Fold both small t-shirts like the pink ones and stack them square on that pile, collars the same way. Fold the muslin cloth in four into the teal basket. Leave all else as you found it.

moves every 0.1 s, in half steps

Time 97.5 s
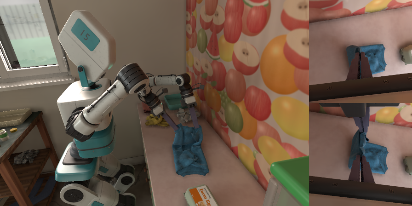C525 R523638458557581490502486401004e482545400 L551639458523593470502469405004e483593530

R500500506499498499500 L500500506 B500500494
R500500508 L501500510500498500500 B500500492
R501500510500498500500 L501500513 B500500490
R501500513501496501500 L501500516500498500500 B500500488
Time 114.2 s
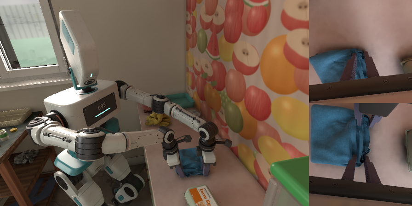C525 R524674414526596513498514401018e448586364 L552674414502599514498514401018e504602463

R500508508 L501508507
R498508507500500500491 L500508506499500501491
R498508510500500500491 L501506510499500501491
R498510510499500501495 L501508513500500503495
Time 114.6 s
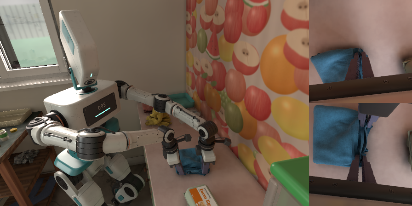C525 R525674416527595514498515401006e448586365 L552673415502599514498514401004e506603466

R498510510500500503495 L501508510501500501495
R499510504
L501508504
hold
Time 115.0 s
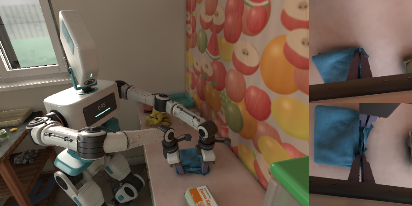C525 R525674416526596513498514401006e449586366 L552673416502599514498514401004e507603467

L501506504500500500490
hold
hold
hold
hold
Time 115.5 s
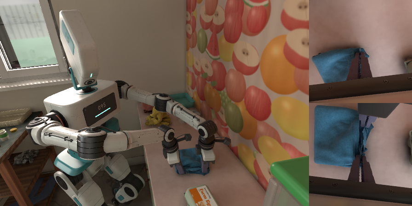C525 R525674416526596513498514401006e449586366 L552673416502599514498514401003e508603468

R497496503496500499500 L503496503497500500500
R497484506493500496500 L503486506496500499500
R498474507492500494500 L501478507494500497500
R500468506493500493500 L500474506493500496500
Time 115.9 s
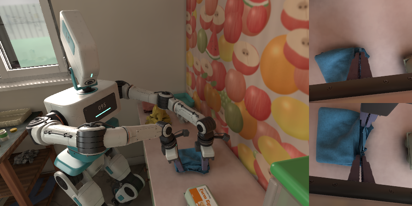C525 R524669417530595509498510400006e449582367 L552670417504599510498510401003e511602474

R501464507492500491500 L501468507490500496500
R500462511489500491500 L501462510489500494500
R500460511487500493500 L500460514489500494500
R500464511487500493500 L498462513490500496500
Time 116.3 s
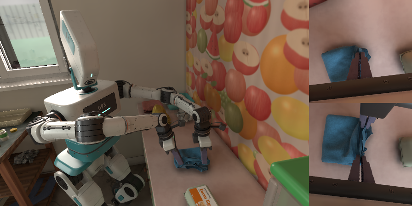C525 R524661419536593501499501400006e448575369 L552661419509600502498502400003e516601485

R500478506 L498478507493500498500
L500494503
R500500500
hold
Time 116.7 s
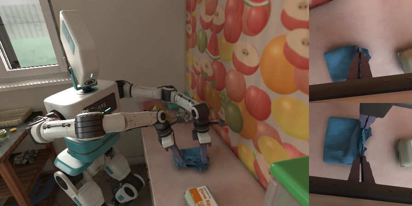C525 R524659420537593499499500400006e448572371 L552660420509600500498500400003e517600489

hold
hold
R502518493507502499500 L500518494507500496500
R502536487511502497500 L500536489514500495500
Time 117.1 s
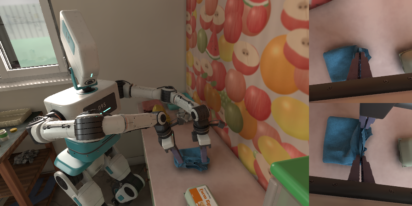C525 R524662419537593502498503400006e448573370 L552662419511599503498504400003e516600487

R500542483514500497500 L499544484517500495500
R499540487514500497500 L499540487516500493500
R500536492511500497500 L502530493511502492500
R500532494509500497500 L501518496509502495510
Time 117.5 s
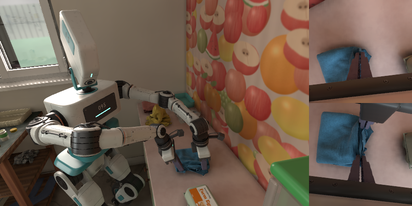C525 R524670417539592511498512401006e446580363 L552670417516598514498514401003e512603477

R500520497506500497500 L502508493507500499500
L502504487506500500524
L503500486504500499500
L505500485504500499517
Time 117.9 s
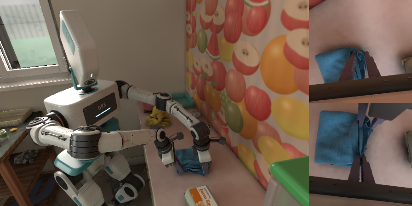C525 R524672417540591512498514401006e446582362 L552671414516597518498519402037e509603470

L505500485504500499500
L504500487504500499500
L506498492
L507500496
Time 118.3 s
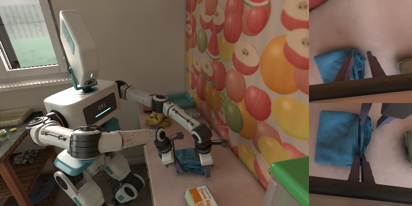C525 R524672416540591512498514401006e446582362 L553670412516597521498521402041e503602462

L504510499
L500518500
L500514500
hold
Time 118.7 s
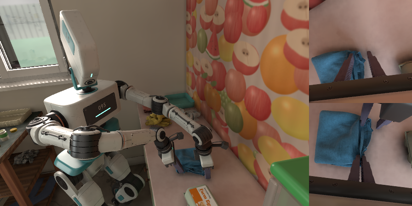C525 R524672417540591512498514401006e446582362 L554673412516596521498521402041e503603461

hold
hold
L500504500
L500506500
L500508500
hold
hold
hold
L500510500
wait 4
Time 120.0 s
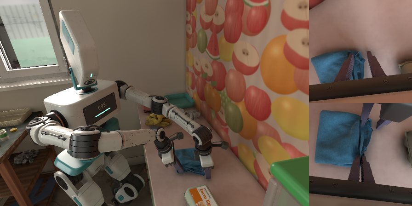C525 R524672417540591512498514401006e446582362 L554673412516597520498521402041e503603461

L500508503500500500494
L500508506
L500508508501500501488
L500508508
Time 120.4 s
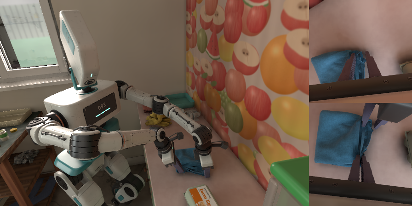C525 R524672416540591512498514401006e446582362 L554673412516597520498520402029e504603463

L501506507
L501508507
hold
L501510507
hold
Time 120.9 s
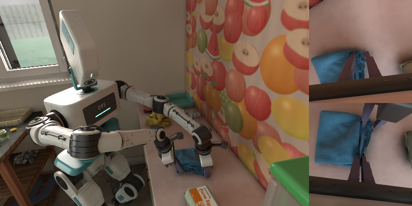C525 R524672416540591512498514401006e446582362 L554673412516597519498520402030e504603464

hold
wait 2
L500510508503500500494
L501510510
L501510513503498500489
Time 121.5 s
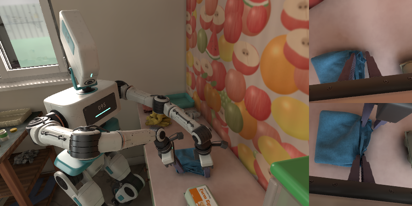C525 R524672416540591512498514401006e446582362 L554673412516597519498520402029e505603464

L501510516
hold
hold
hold
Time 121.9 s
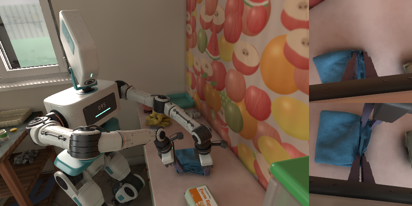C525 R524672417540591512498514401006e446582362 L554674414516597520499521402019e506604465

hold
hold
L500508503
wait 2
L500508506500500500490
L501508513500500500490
L500508514500500500490
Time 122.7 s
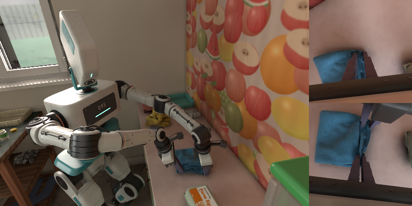C525 R524672417540591512498514401006e446582362 L554673415517596521499521402010e507604467

L501508507499500501495
hold
hold
hold
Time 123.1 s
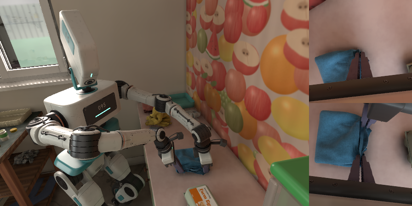C525 R524672417540591512498514401006e446582362 L554673416516597520499521402004e507604468

hold
hold
L501508501500500500490
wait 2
L500508500
hold
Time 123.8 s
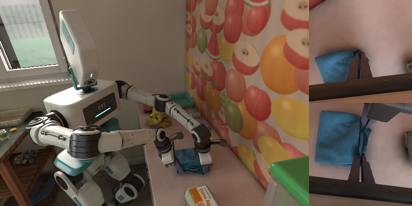C525 R524672417540591512498514401006e446582362 L554673416516597521499521402004e507604468

R501492501497500500500 L499498501496500501500
R501482501493500501500 L497486503491500503500
R501478504493500501500 L499478504487500504500
R501476504493500501500 L499472504486500503500
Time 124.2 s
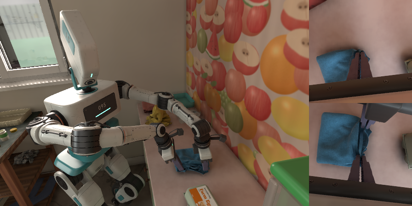C525 R524668417539592508498510400006e446580364 L553670417515598514498514401004e511603474

R500470506492500500500 L496468507487500501500
R498462510490500498500e505462526 L496464510486500503500
R498460513487502498500e504462527 L497460514484500501500
R498464513487502498500e504472524 L498462513484500501500
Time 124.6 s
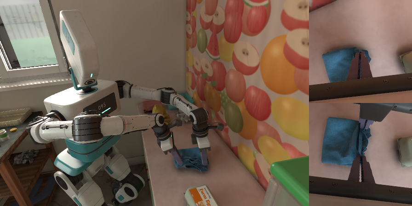C525 R524660419540592500498502400006e447573368 L553661419515599502498503400004e516602486

R500478508e501480516 L498478507
Re499492504
L499500499500500500500
hold
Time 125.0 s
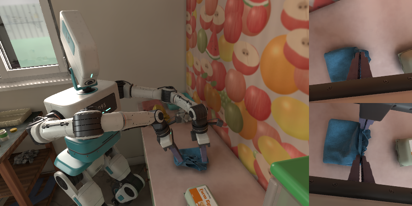C525 R524658420540591499497500400006e447571370 L552660420514599500498500400004e517601489

hold
hold
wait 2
R500500500503498497500 L499508499509500497500
R497500500506498494500 L500514497516500496500
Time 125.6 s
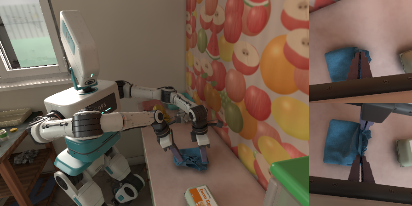C525 R524658420542591501498501400006e447571370 L552661419515599504498505400004e517601488

R499500499506500494500 L499514496520500495500
R500500500506500494500 L499512496519500493515
L499508490514502495500
L499504484510502496500
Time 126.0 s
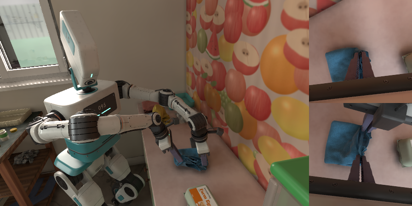C525 R524658420544590504498505400006e446571367 L552663418518597517498517402018e513601478

L499500490506500497500e491478473
Le499466493
Re501498501 Le500464500
Le500464497
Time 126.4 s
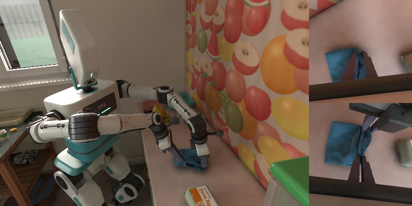C525 R524658420544590504498505400006e446571367 L552663417519596519498519402019e512594474

Le497464497
Le496464496
Le495468491
Le492468491
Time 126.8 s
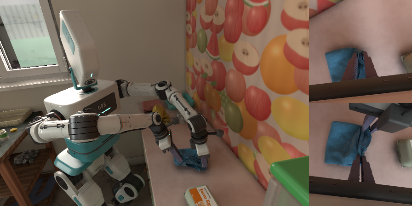C525 R524658420544590504498505400006e446571367 L552663417519596518498519402019e511587473

L500500497500500500519e490476484
L499500490504500499500e485496473
L497500486507500499537e479508464
L499502490
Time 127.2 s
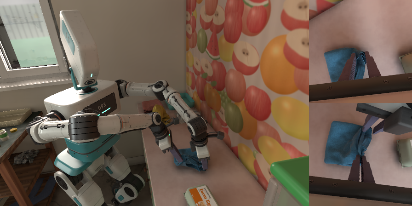C525 R524658420544590504498505400006e446571367 L552663415520596521498522402039e507585468

hold
hold
hold
hold
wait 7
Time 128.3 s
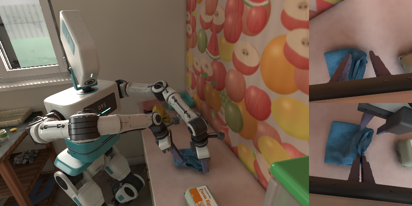C525 R524658420544590504498505400006e446571367 L552663415520596521498522402056e507585467

R501502499504502490500 L499500496499500501500
R500502497510502479500 L496500490499500504500
R499502499512502475500 L496500487499500504500
R499500501512502478500 L496502487499500504500
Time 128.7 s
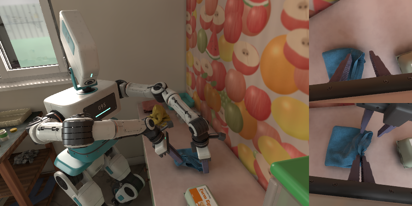C525 R524659420557582509498512401006e443571362 L551663413517596520498521402056e506586465

R499500501507502487500 L496512493
L496522499
L496526501
L497526503
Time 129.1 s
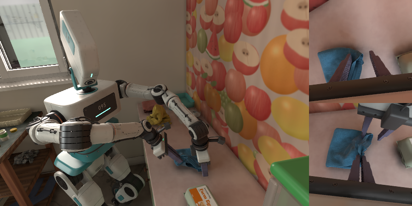C525 R524659420560579510498514401006e441573359 L550667412517597520498521402056e505589464

L496528501
L496526501
L497514500
hold
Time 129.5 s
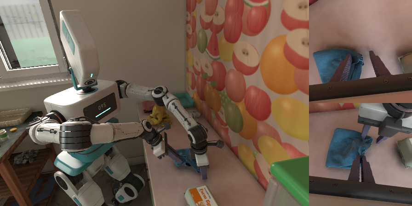C525 R524659420560579510498514401006e441573359 L549672412517597520498521402056e506591465

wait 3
L500502506500500500491
R501500501 L500504508501500501482
R500500503499498499500 L501504510
L500504508499498501486
